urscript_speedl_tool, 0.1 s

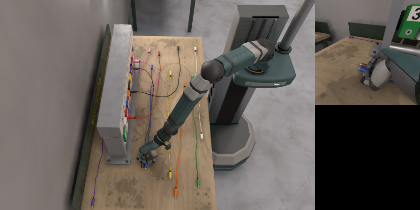R -58 1334 494, -5 79 -61, -100 -1 7, 1, tips 18 34 106, 19 56 105, 7 43 70. Base. Camera 1340, 0 84 54, 100 0 0

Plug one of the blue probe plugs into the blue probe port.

speedl(in_tool([-0.008, 0.001, -0.025, -0.04, 0.04, 0.01]), a=5)
rq_move(219)
set_thumb([0.000, 0.000, 0.000])
set_index([-0.001, 0.018, 0.001])
set_middle([0.000, 0.000, 0.000])
set_base([0.000, 0.000, 0.00])
